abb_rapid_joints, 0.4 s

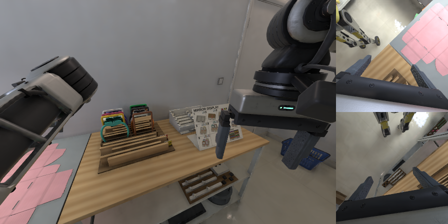R joints 127 37 -90 112 -54 98 -102, 323 -109 404, 0 0 -100, 0 100 0, 110. L joints 115 5 104 57 40 102 94, 403 504 351, -39 0 -92, 38 91 -16, 110. Torso joints 476. Base. Head 11 23. Camera 131 18 565, 90 18 -39, 20 -98 0
T_ROB_R: MoveAbsJ [127.0,36.7,-90.4,112.5,-54.0,98.1,-101.7], vmax, fine, tool0;
T_ROB_R: g_MoveTo 110.0;
T_ROB_L: MoveAbsJ [115.0,4.7,104.4,57.2,40.5,102.0,94.5], vmax, fine, tool0;
T_ROB_L: g_MoveTo 110.0;
Set_torso [476.2];
Set_base [0.0,0.0,0.0];
Set_head [11.4,23.2];

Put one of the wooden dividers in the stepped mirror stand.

T_ROB_R: MoveAbsJ [127.1,36.7,-90.4,112.4,-54.0,98.1,-101.7], vmax, fine, tool0;
T_ROB_L: MoveAbsJ [119.5,5.2,111.8,58.8,44.2,103.9,94.6], vmax, fine, tool0;
Set_torso [475.4];
